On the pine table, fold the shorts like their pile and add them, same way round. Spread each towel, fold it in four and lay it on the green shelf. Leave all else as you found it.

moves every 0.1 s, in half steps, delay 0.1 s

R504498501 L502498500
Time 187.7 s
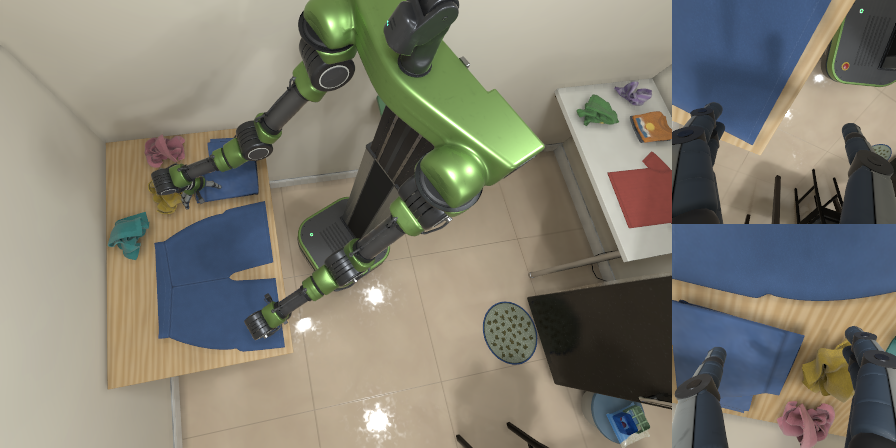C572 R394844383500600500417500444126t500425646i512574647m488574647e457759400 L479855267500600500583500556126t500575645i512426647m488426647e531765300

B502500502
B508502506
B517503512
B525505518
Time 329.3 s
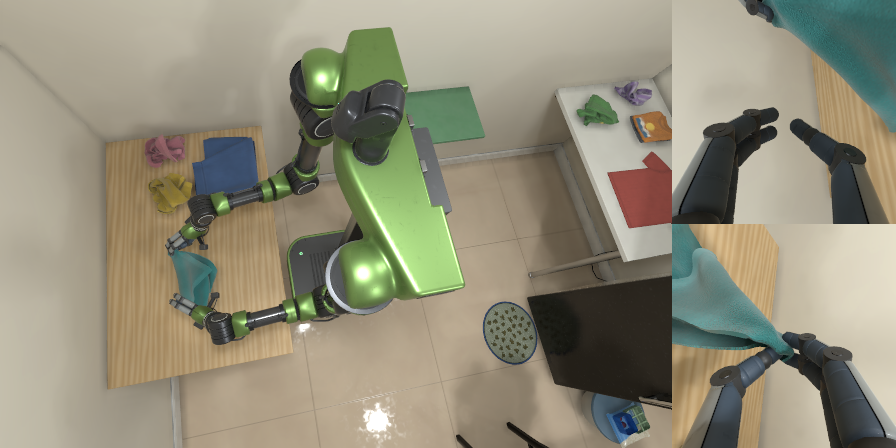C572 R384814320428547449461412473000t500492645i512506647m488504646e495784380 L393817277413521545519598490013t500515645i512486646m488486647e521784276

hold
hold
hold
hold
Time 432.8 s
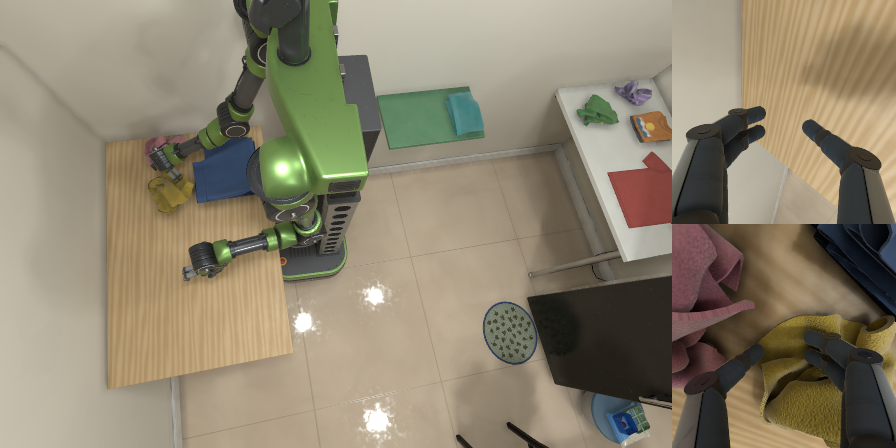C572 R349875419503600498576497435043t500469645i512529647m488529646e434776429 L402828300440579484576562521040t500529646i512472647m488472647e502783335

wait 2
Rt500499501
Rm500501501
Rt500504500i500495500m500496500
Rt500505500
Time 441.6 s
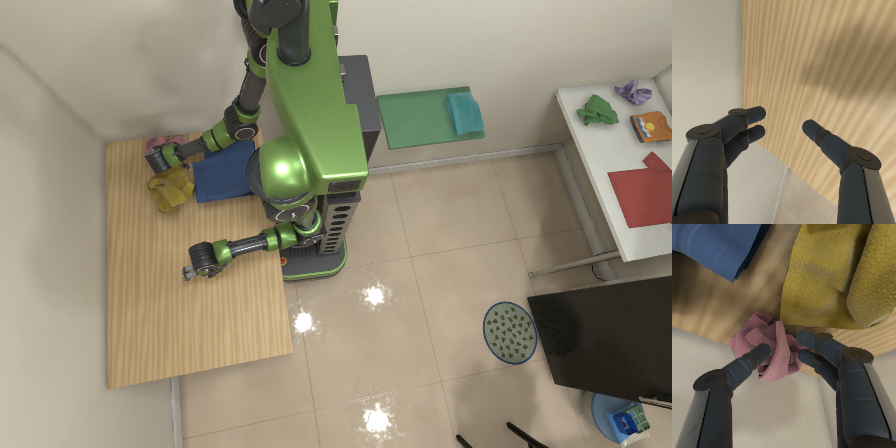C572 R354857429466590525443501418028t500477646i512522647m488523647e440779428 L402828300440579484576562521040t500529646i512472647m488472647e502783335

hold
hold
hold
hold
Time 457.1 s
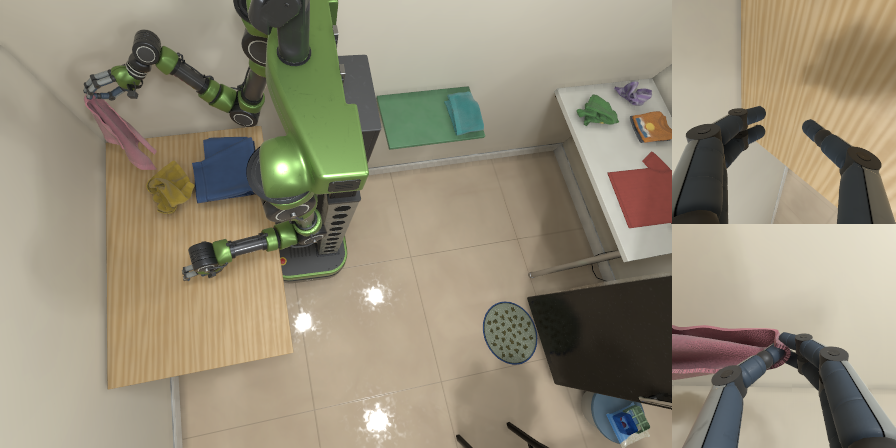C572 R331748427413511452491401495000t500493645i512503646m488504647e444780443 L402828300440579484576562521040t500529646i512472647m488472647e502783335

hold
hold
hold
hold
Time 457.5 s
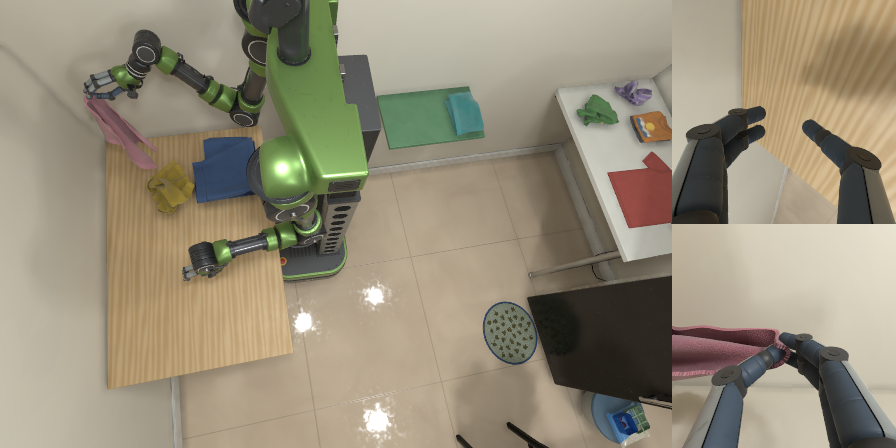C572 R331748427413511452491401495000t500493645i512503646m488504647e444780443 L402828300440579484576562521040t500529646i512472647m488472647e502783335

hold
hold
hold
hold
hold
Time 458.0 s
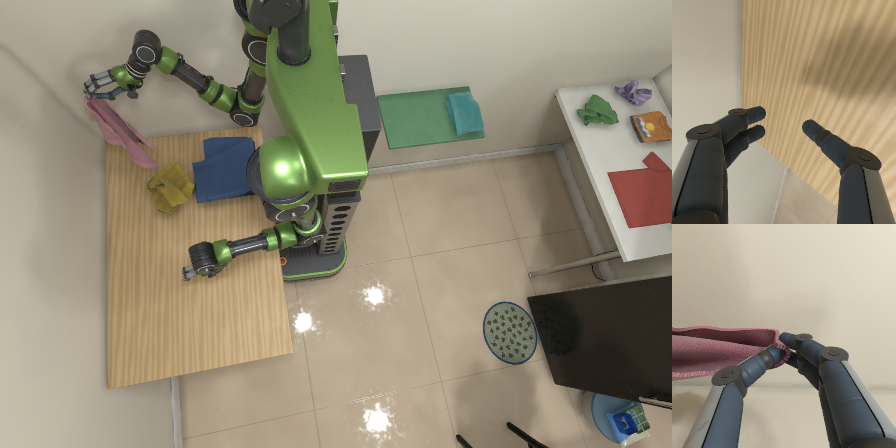C572 R331748427413511452491401495000t500493645i512503646m488504647e444780443 L402828300440579484576562521040t500529646i512472647m488472647e502783335

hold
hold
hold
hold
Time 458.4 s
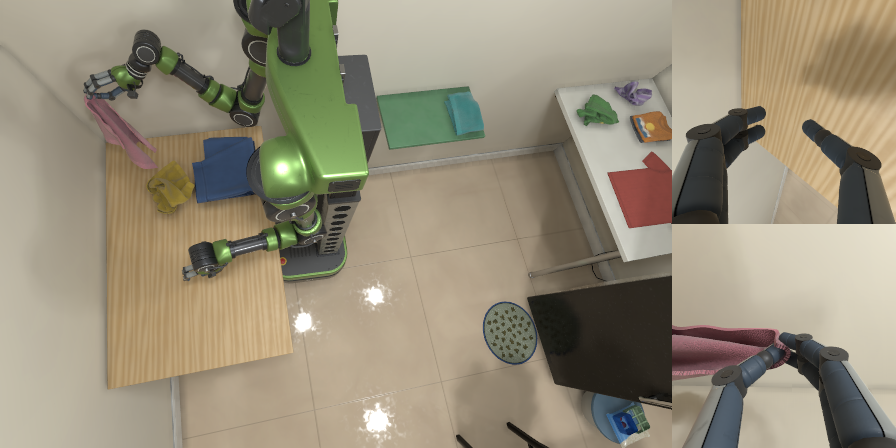C572 R331748427413511452491401495000t500493645i512503646m488504647e444780443 L402828300440579484576562521040t500529646i512472647m488472647e502783335

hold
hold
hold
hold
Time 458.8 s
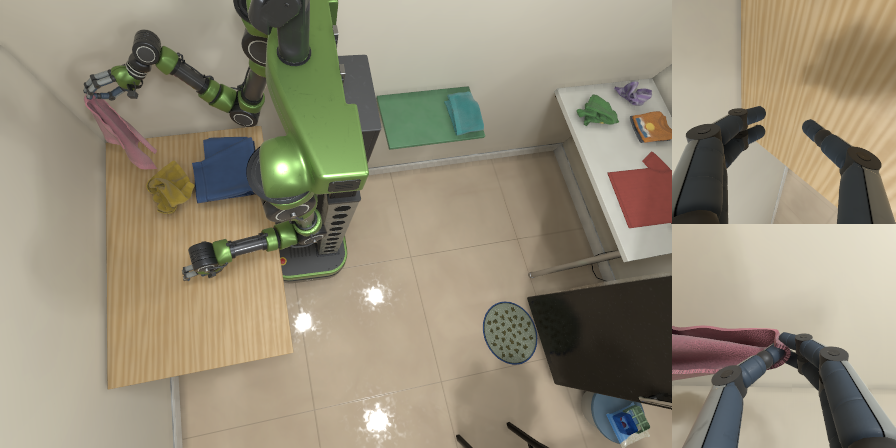C572 R331748427413511452491401495000t500493645i512503646m488504647e444780443 L402828300440579484576562521040t500529646i512472647m488472647e502783335

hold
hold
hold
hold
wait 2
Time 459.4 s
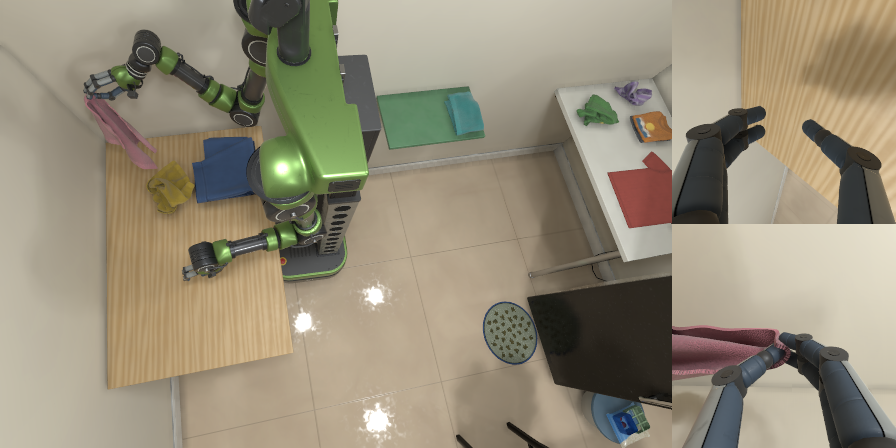C572 R331748427413511452491401495000t500493645i512503646m488504647e444780443 L402828300440579484576562521040t500529646i512472647m488472647e502783335

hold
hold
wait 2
R497480486499500504500
R493460471498498507500
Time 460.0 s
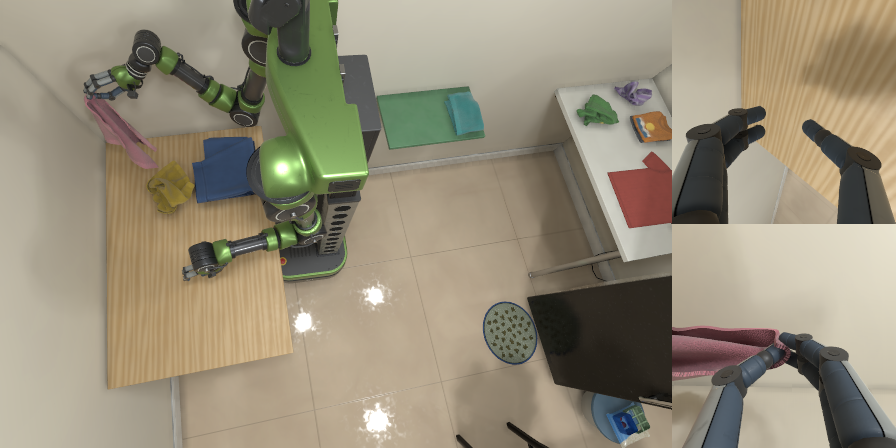C572 R331748427413511452491401495000t500493645i512503646m488504647e444780443 L402828300440579484576562521040t500529646i512472647m488472647e502783335

R491448453496498507500
R492450442496498507500
R500462432497496505500
R509472426499496504500
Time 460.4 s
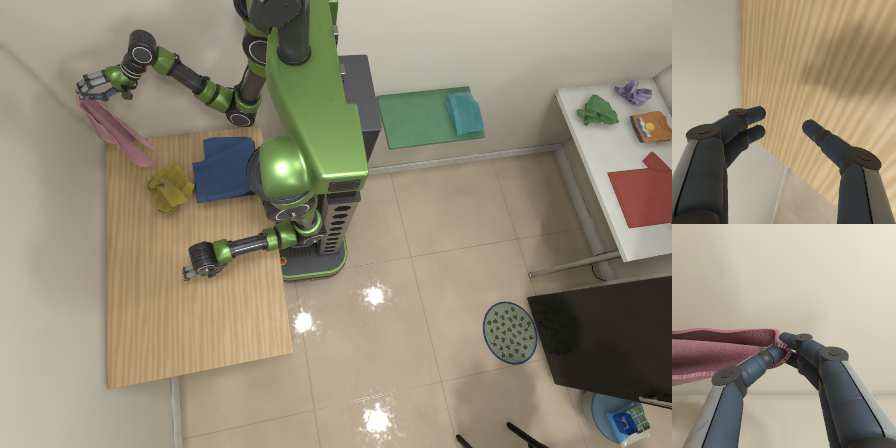C572 R330742421413507451494400497000t500493645i512503646m488504647e440779442 L402828300440579484576562521040t500529646i512472647m488472647e502783335

R516482416499494502500
R521488408499494502500
R521492402498494500500
R523494400500492500500
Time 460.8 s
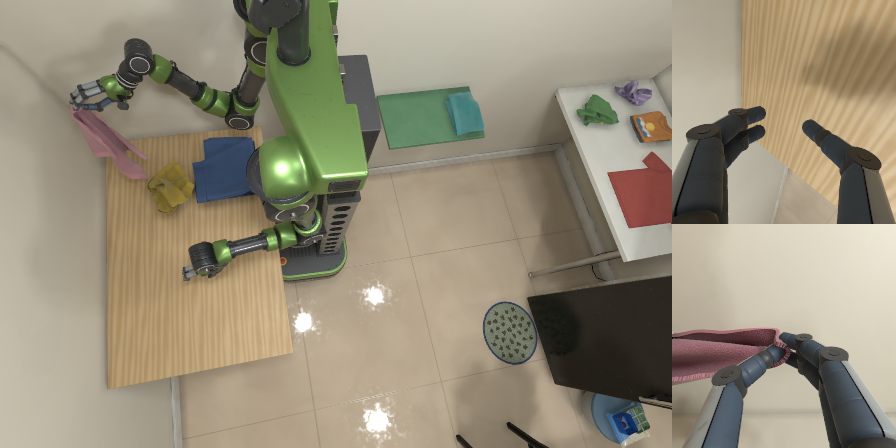C572 R331738408414505449496400497000t500493645i512503646m488504647e439779438 L402828300440579484576562521040t500529646i512472647m488472647e502783335

R523496402
R524500406501492498500
R530506410503494497500
R535512415503494495500
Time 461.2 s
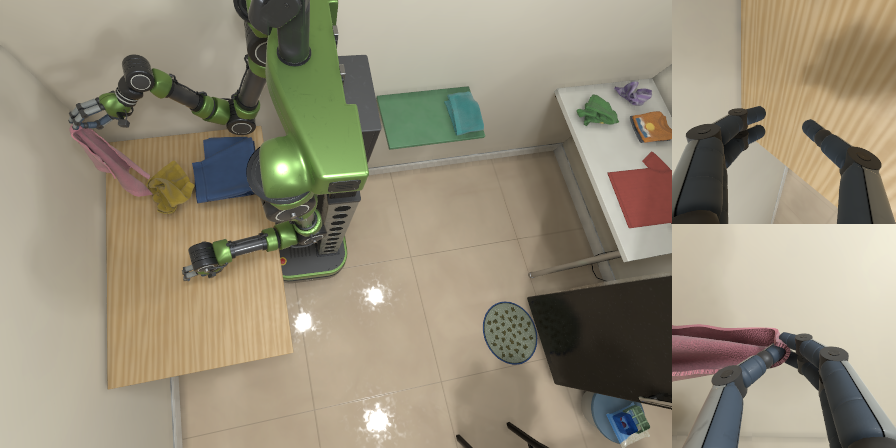C572 R334738392416506446495400497000t500493645i512503646m488504647e439779433 L402828300440579484576562521040t500529646i512472647m488472647e502783335

R538518421505494495500
R542522426505494495500
R541526432505494495500
R539526441503494495500
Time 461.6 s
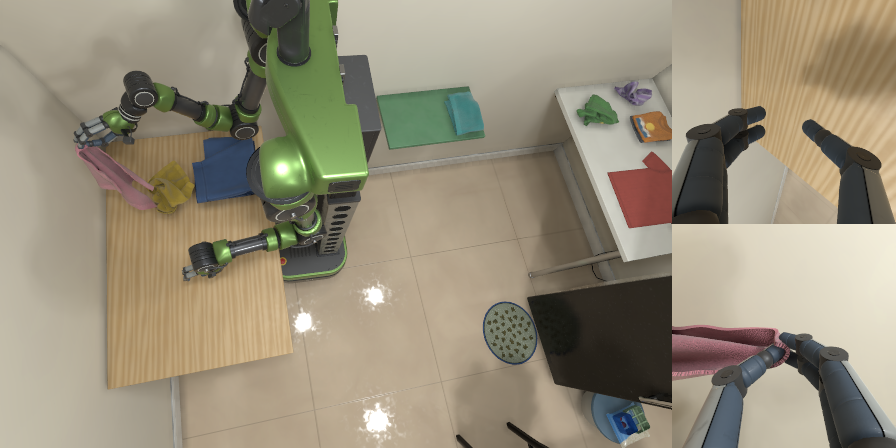C572 R340740379418509444492400495000t500493645i512503646m488504647e441779429 L402828300440579484576562521040t500529646i512472647m488472647e502783335

R529518460
hold
hold
hold
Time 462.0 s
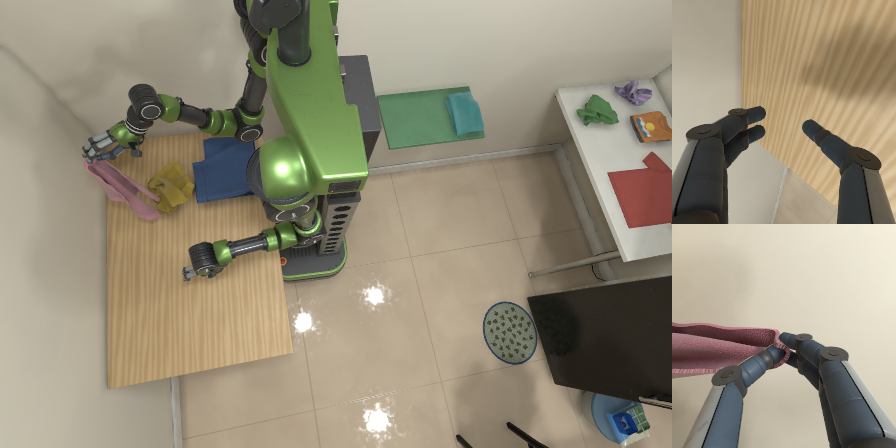C572 R344744371419512442490401493000t500493645i512503646m488504647e444780427 L402828300440579484576562521040t500529646i512472647m488472647e502783335

hold
hold
hold
hold
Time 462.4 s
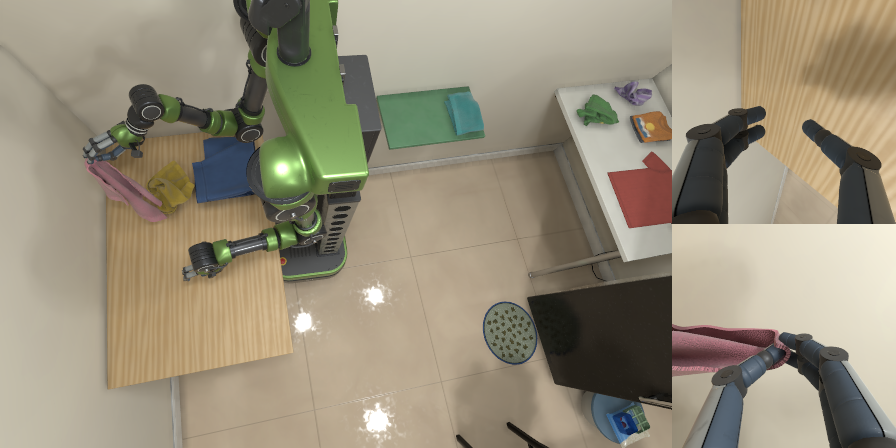C572 R345744371420512442490401493000t500493645i512503646m488504647e444780427 L402828300440579484576562521040t500529646i512472647m488472647e502783335

hold
hold
hold
hold
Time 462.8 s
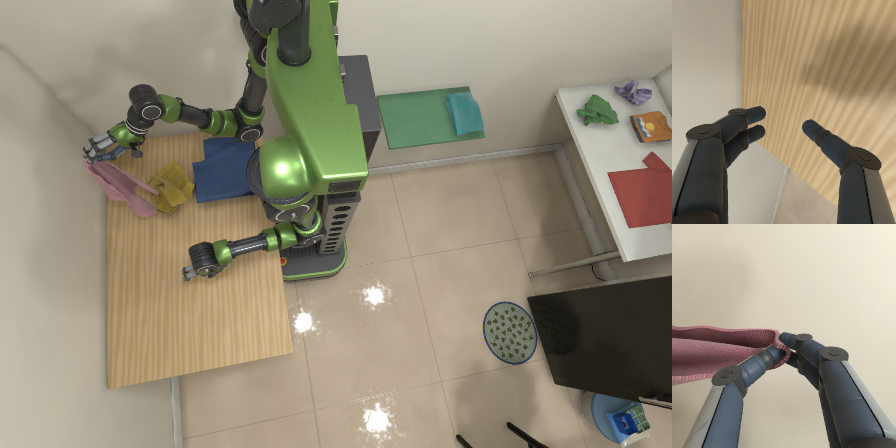C572 R345744371420512442490401493000t500493645i512503646m488504647e444780427 L402828300440579484576562521040t500529646i512472647m488472647e502783335

hold
hold
hold
hold
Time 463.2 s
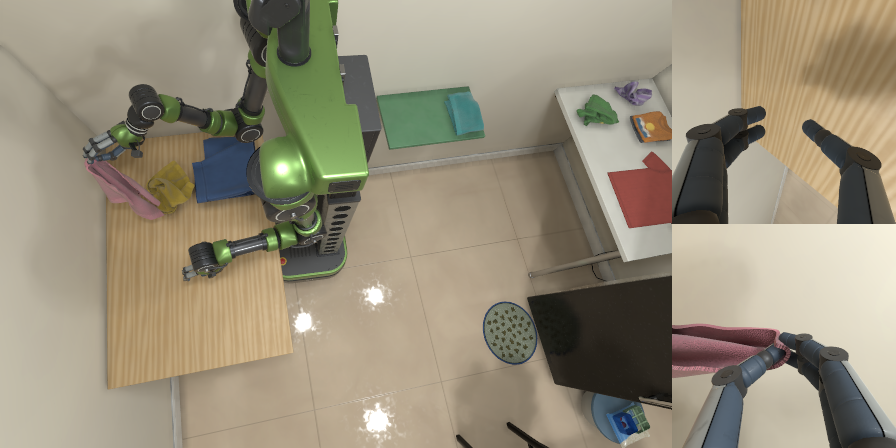C572 R345744371420512442490401493000t500493645i512503646m488504647e444780427 L402828300440579484576562521040t500529646i512472647m488472647e502783335

hold
B499501500
B496508501
B491519502
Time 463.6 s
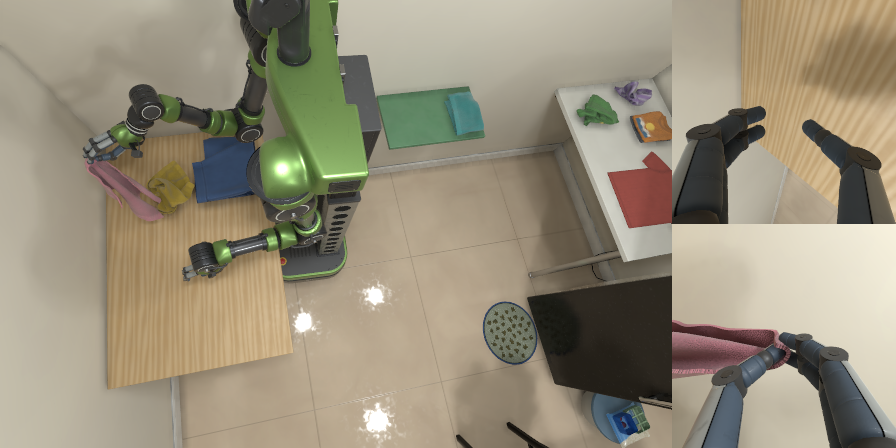C572 R345744371420512442490401493000t500493645i512503646m488504647e445780427 L402828300440579484576562521040t500529646i512472647m488472647e503783335

B486531503
B480541504
B476550505
B473556506
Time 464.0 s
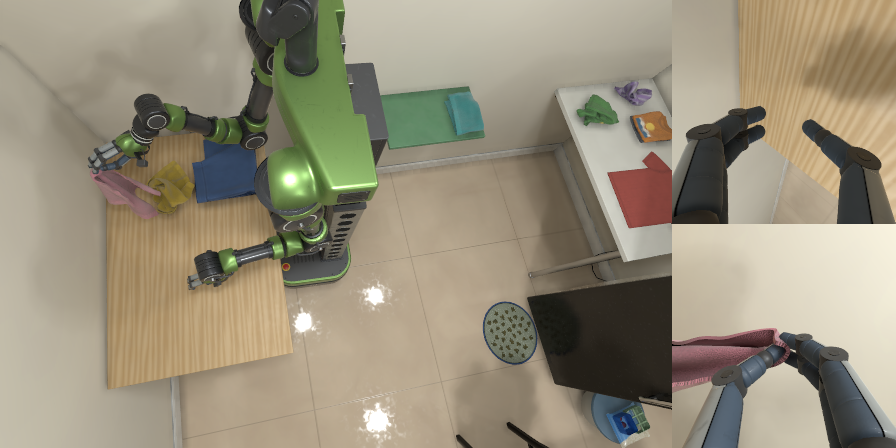C572 R351744361420512441490401493000t500493645i512503646m488504647e451780416 L409827290441579483576562522040t500529646i512472647m488472647e510783325

R505498497500502500500 B472559507
B471559507
B472557506
B475552505
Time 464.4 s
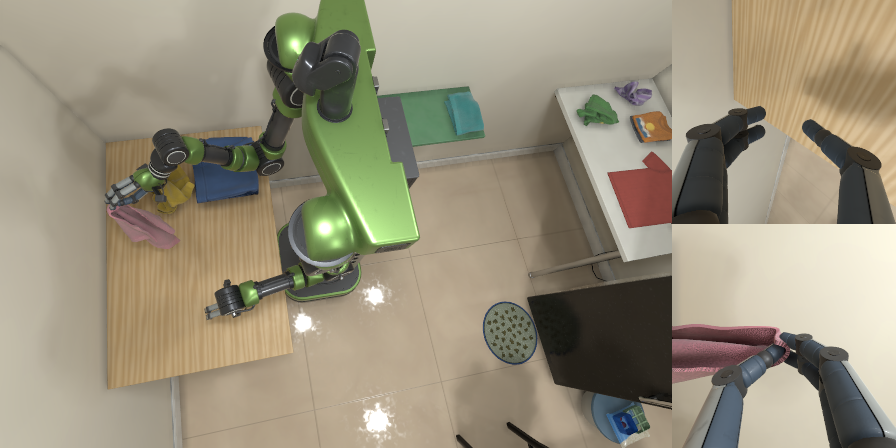C572 R366744337421512440491401493000t500493645i512503646m488504647e466780393 L425828268441579482575562523040t500529646i512472647m488472647e526783303

B478545505
B483536504
R498500509 B488525503
B494513501
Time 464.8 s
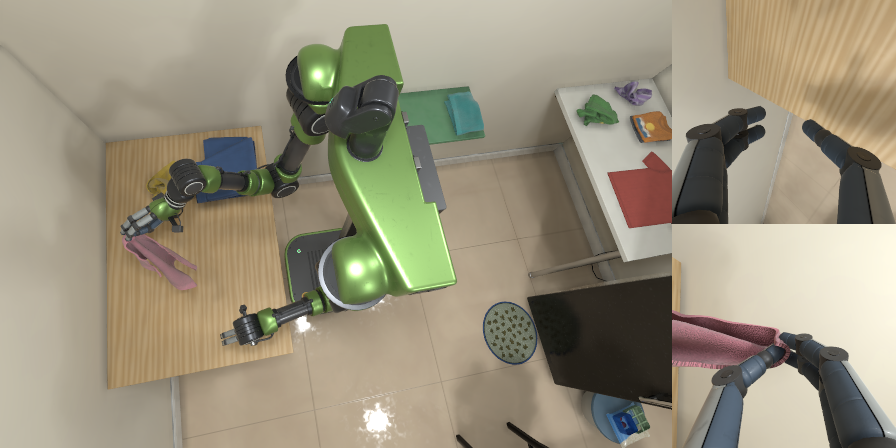C572 R381744313422512439490401493000t500493645i512503646m488504647e478780375 L441828245441579481575562525040t500529646i512472647m488472647e539783285

hold
hold
hold
hold
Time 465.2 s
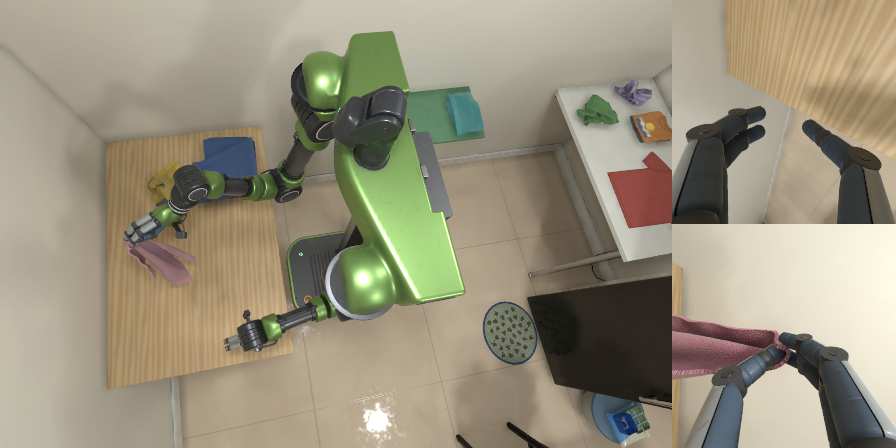C572 R383744311422512439490401493000t500493645i512503646m488504647e480780372 L443828243441579481575562525040t500529646i512472647m488472647e542783282

hold
hold
hold
hold
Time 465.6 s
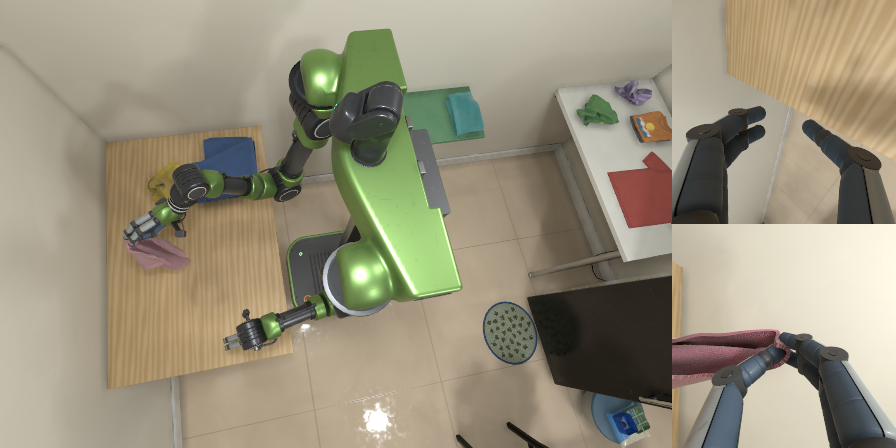C572 R382744311422512439490401493000t500493645i512503646m488504647e480780372 L443828243441579481575562525040t500529646i512472647m488472647e542783283

hold
hold
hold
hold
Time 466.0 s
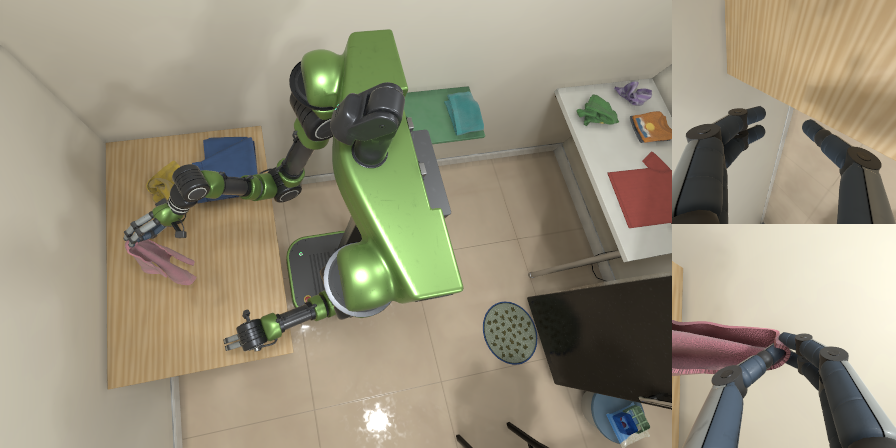C572 R382744311422512439490401493000t500493645i512503646m488504647e480780372 L443828243441579481575562525040t500529646i512472647m488472647e542783283

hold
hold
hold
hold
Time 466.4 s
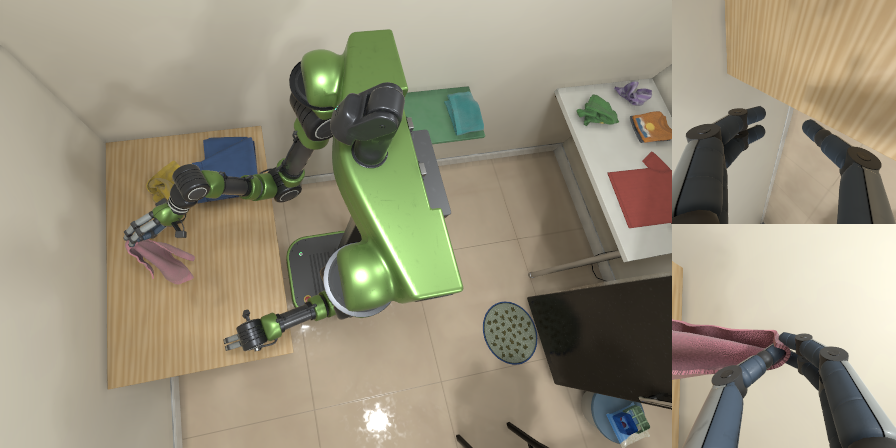C572 R382744311422512439490401493000t500493645i512503646m488504647e480780372 L443828243441579481575562525040t500529646i512472647m488472647e542783283

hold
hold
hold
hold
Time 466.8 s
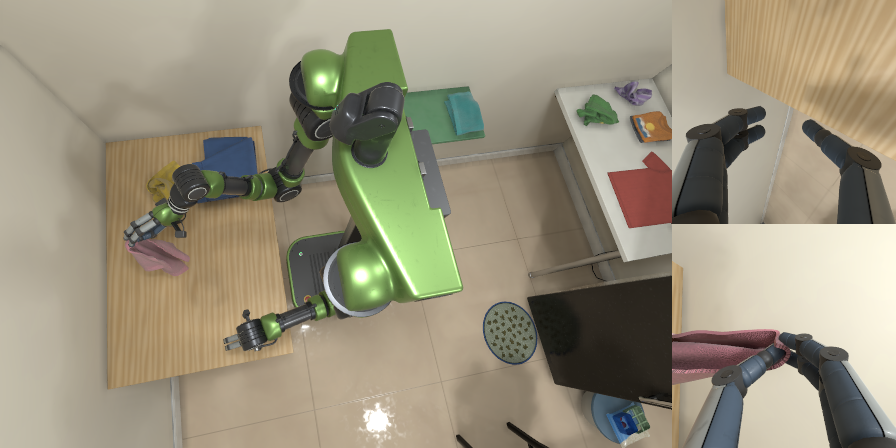C572 R382744311422512439490401493000t500493645i512503646m488504647e480780372 L443828243441579481575562525040t500529646i512472647m488472647e542783283

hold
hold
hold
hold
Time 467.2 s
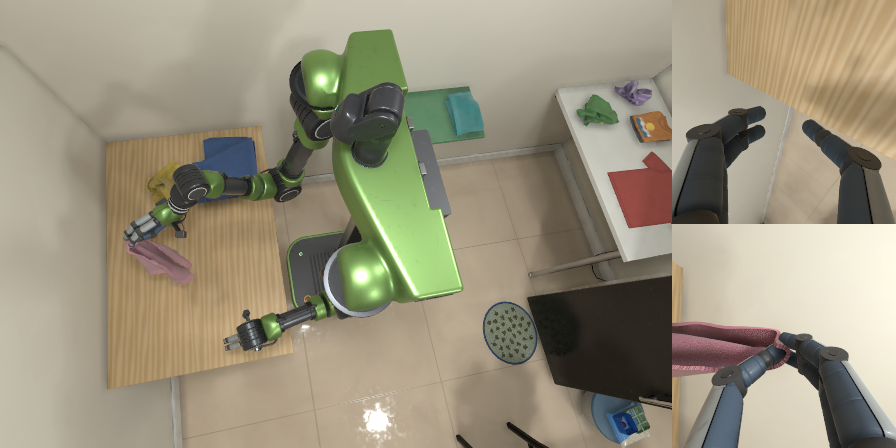C572 R382744311422512439490401493000t500493645i512503646m488504647e480780372 L443828243441579481575562525040t500529646i512472647m488472647e542783283

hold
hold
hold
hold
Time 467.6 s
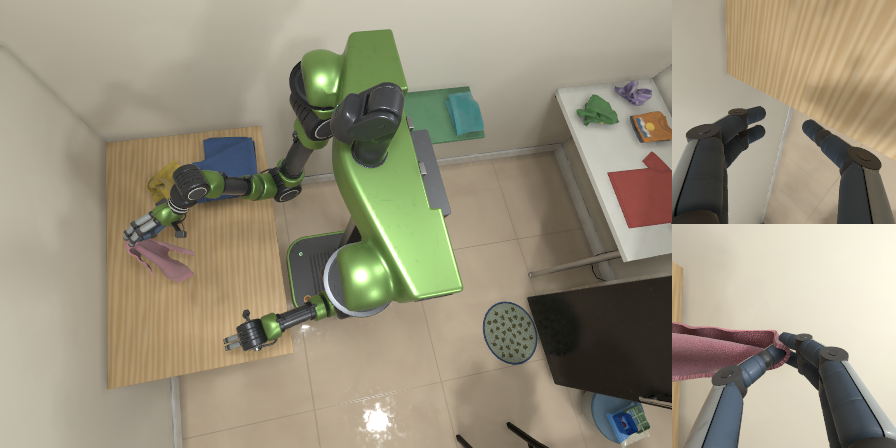C572 R382744311422512439490401493000t500493645i512503646m488504647e480780372 L443828243441579481575562525040t500529646i512472647m488472647e542783283

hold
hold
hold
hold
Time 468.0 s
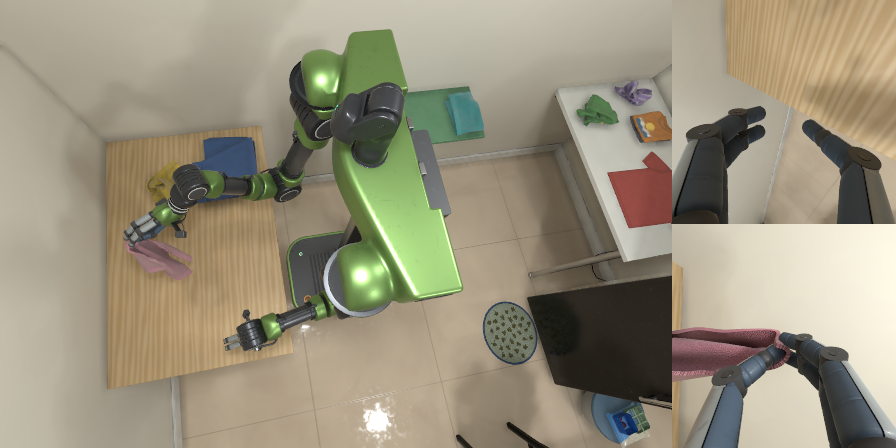C572 R382744311422512439490401493000t500493645i512503646m488504647e480780372 L443828243441579481575562525040t500529646i512472647m488472647e542783283

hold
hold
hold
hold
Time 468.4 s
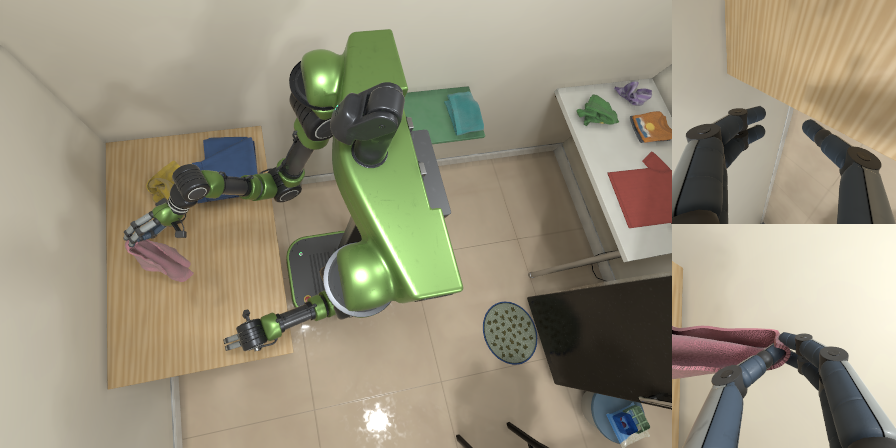C572 R382744311422512439490401493000t500493645i512503646m488504647e480780372 L443828243441579481575562525040t500529646i512472647m488472647e542783283

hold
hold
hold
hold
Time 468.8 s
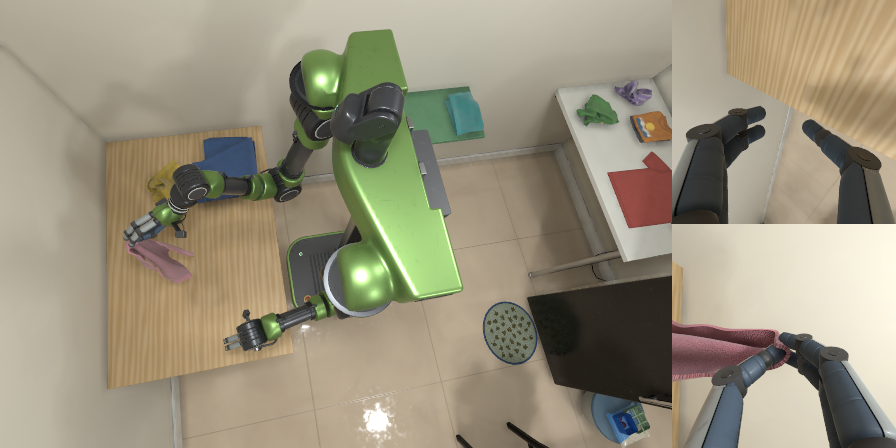C572 R382744311422512439490401493000t500493645i512503646m488504647e480780372 L443828243441579481575562525040t500529646i512472647m488472647e542783283

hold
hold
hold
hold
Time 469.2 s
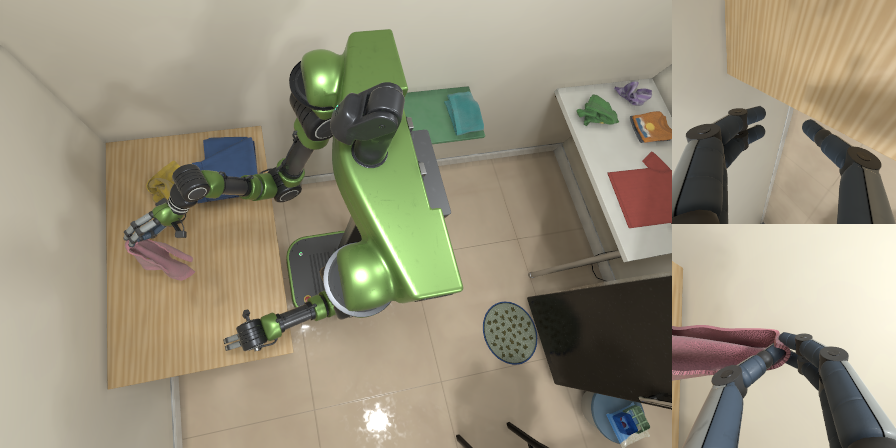C572 R382744311422512439490401493000t500493645i512503646m488504647e480780372 L443828243441579481575562525040t500529646i512472647m488472647e542783283

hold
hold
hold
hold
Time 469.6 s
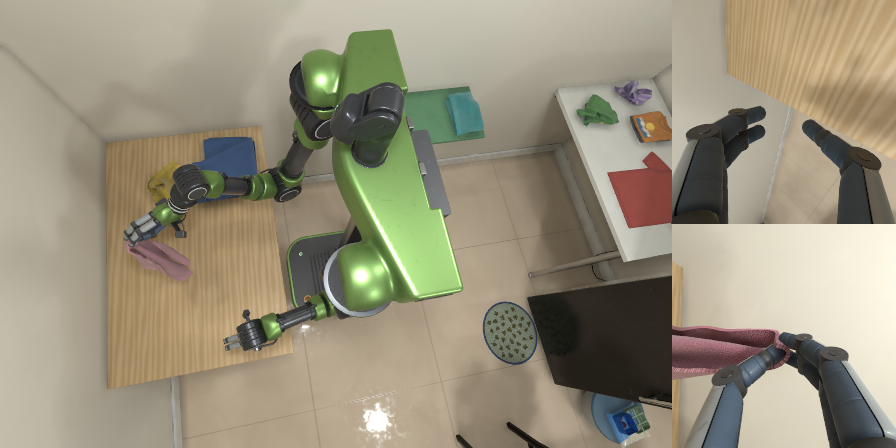C572 R382744311422512439490401493000t500493645i512503646m488504647e480780372 L443828243441579481575562525040t500529646i512472647m488472647e542783283

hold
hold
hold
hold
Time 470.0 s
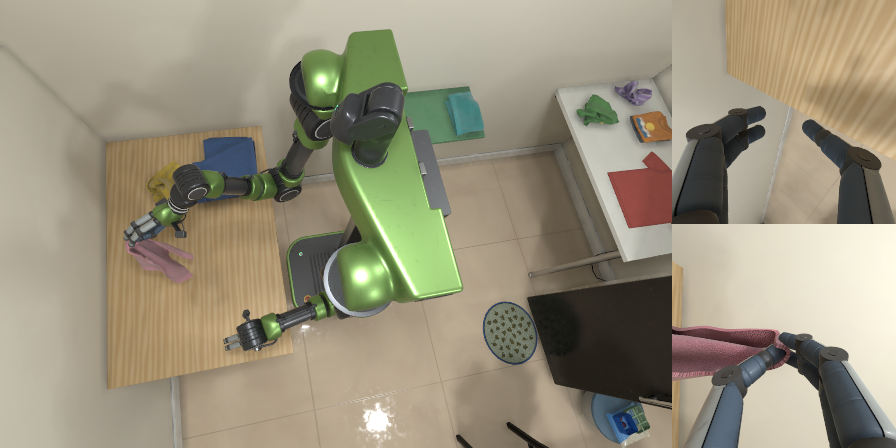C572 R382744311422512439490401493000t500493645i512503646m488504647e480780372 L443828243441579481575562525040t500529646i512472647m488472647e542783283

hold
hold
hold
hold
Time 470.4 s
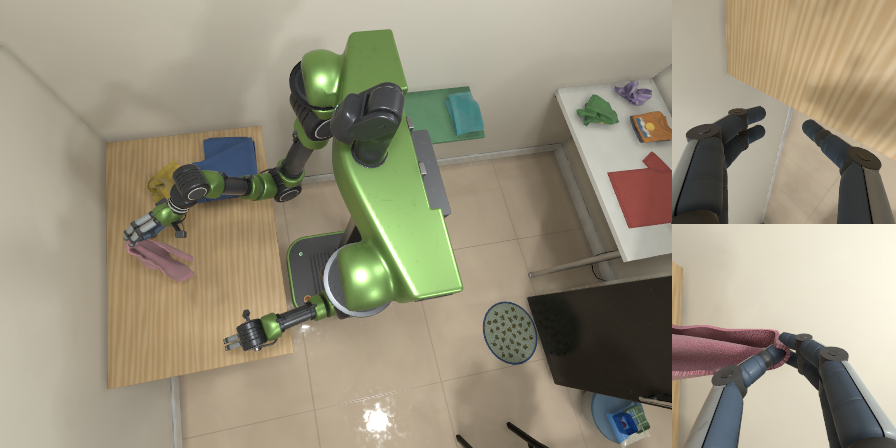C572 R382744311422512439490401493000t500493645i512503646m488504647e480780372 L443828243441579481575562525040t500529646i512472647m488472647e542783283

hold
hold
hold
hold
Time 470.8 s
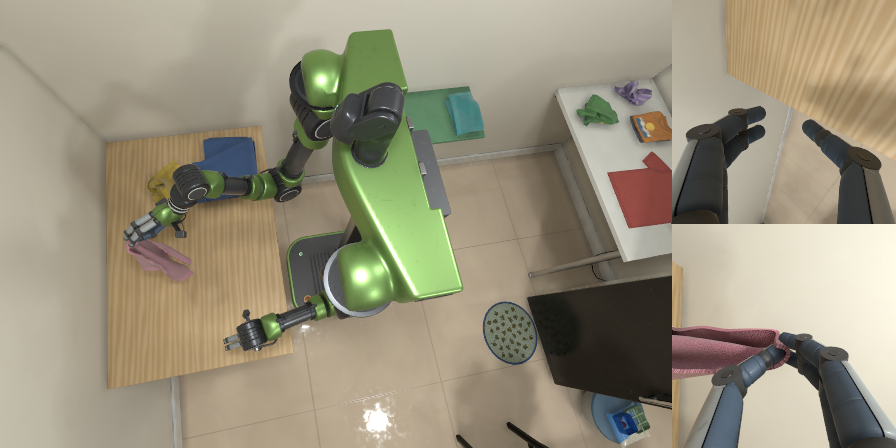C572 R382744311422512439490401493000t500493645i512503646m488504647e480780372 L443828243441579481575562525040t500529646i512472647m488472647e542783283

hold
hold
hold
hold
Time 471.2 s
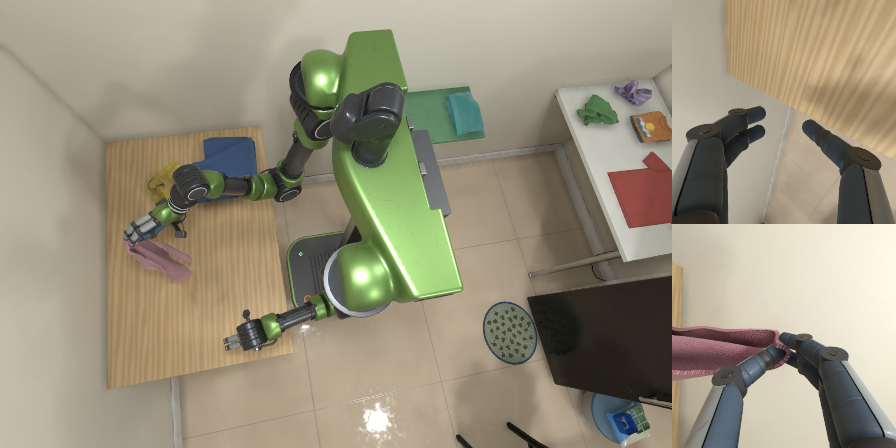C572 R382744311422512439490401493000t500493645i512503646m488504647e480780372 L443828243441579481575562525040t500529646i512472647m488472647e542783283

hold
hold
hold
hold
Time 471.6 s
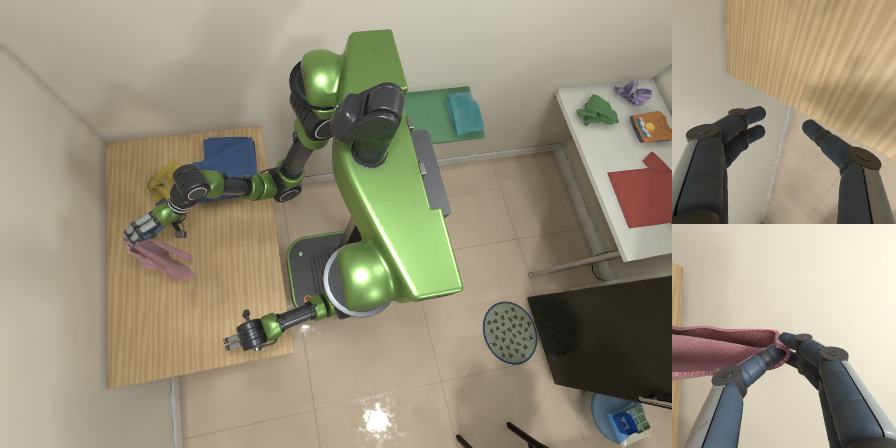C572 R382744311422512439490401493000t500493645i512503646m488504647e480780372 L443828243441579481575562525040t500529646i512472647m488472647e542783283

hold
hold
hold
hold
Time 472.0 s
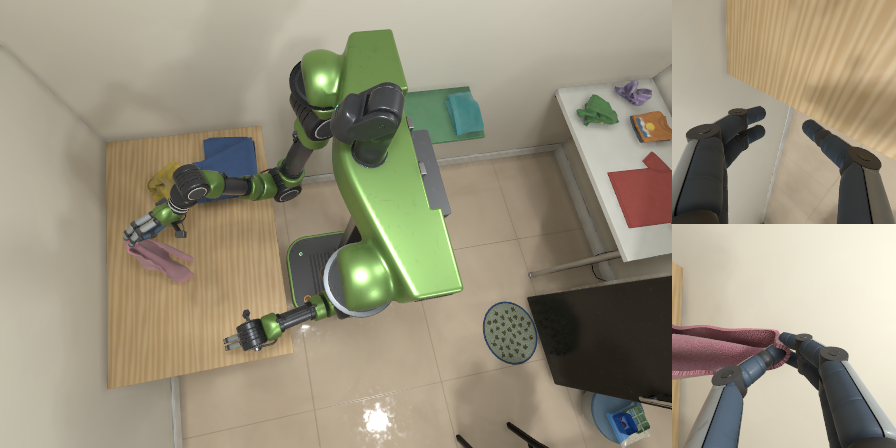C572 R382744311422512439490401493000t500493645i512503646m488504647e480780372 L443828243441579481575562525040t500529646i512472647m488472647e542783283

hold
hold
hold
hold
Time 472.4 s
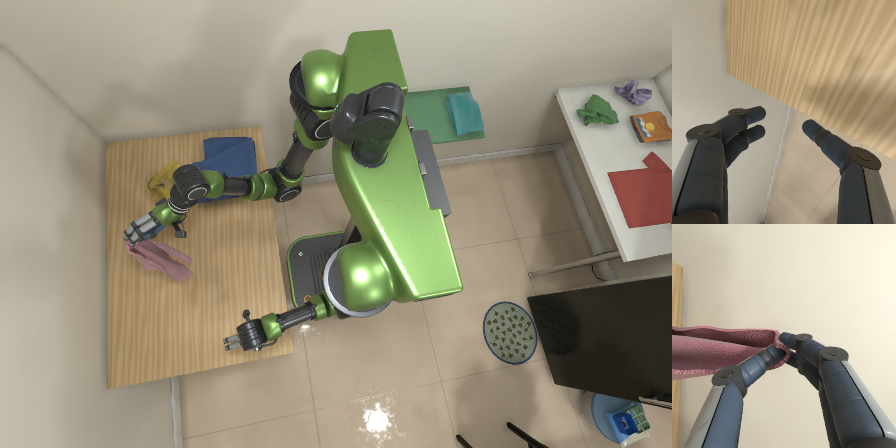C572 R382744311422512439490401493000t500493645i512503646m488504647e480780372 L443828243441579481575562525040t500529646i512472647m488472647e542783283

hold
R502502502 L494492509509496504500t500503500i500497500m500497500
R502508502 L483488518518494511500
R502514502502502498500 L474482524525490515500
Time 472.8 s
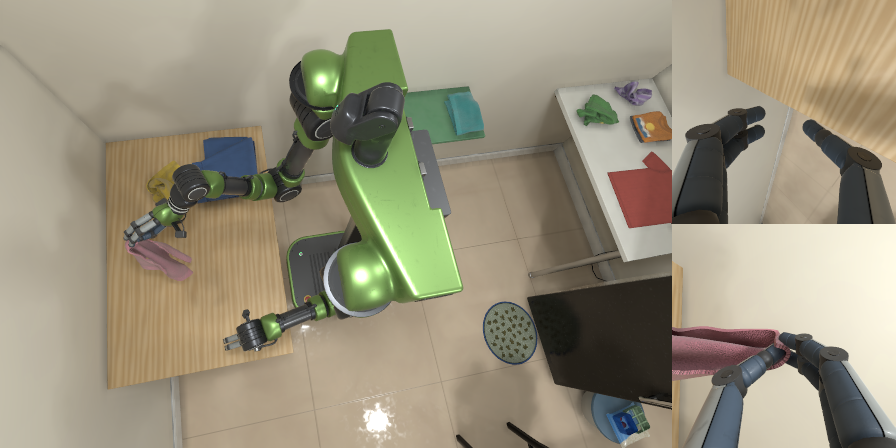C572 R382744311422512439490401493000t500493645i512503646m488504647e480780372 L442827244441578482574562527043t500530646i512471647m488471647e541783283

R502516502 L469480529530490516500
R502516502502502498500 L468478533534488518500
R502516500502502498500 L467478537536488519500
R502518500502502498500 L465478540537486521500
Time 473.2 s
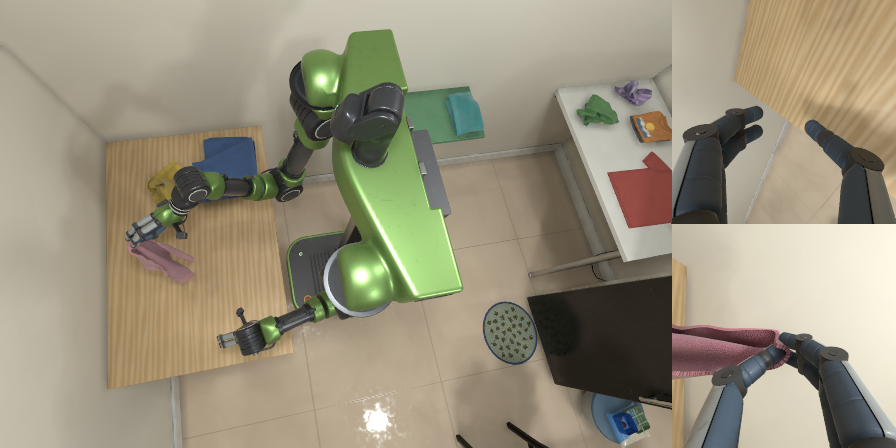C572 R382747311421513440489401492000t500493645i512503646m488504647e481780372 L438825248435576490567563539046t500532646i512469647m488469647e540784282

R504518501502502498500 L462480544539486521500
R504520501504502497500 L460480547539486523500
R502520502504504497500 L459482549541486522500
R502520502 L459482551541486522500
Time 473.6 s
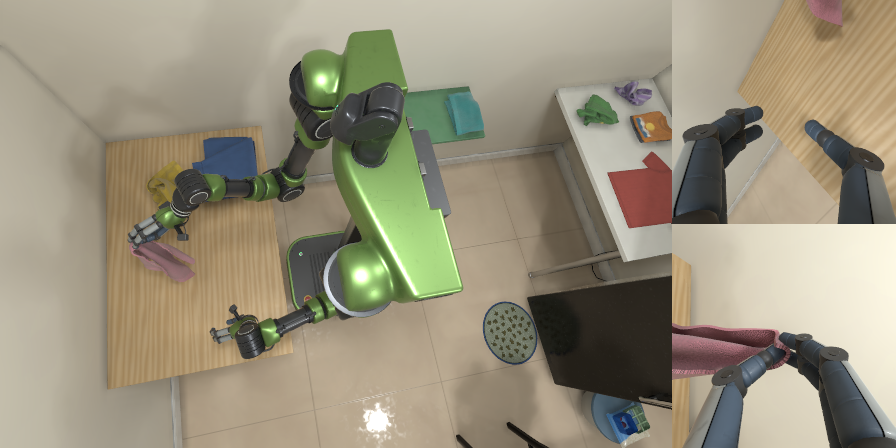C572 R382750311421516441487401491000t500493645i512503646m488504647e482781372 L430821256427568501555559559046t500532646i512469647m488469647e539784282

R502520502502504498500 L458484553541486522500
R502520502502502498500 L456484558542486524500
R502522502504500497500 L457486560542484524500
R502520502504500497500 L457488562542484524500
